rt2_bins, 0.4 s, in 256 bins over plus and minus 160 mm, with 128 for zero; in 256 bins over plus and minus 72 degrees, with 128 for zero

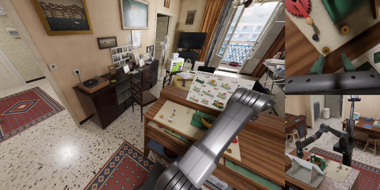R 759 -264 88, 22 16 -96, 40 89 24, 46. Base. Camera -94 49 687, 68 47 -57, 57 -82 0

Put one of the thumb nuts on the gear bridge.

0 130 124 123 122 134 139 148 128 128 128
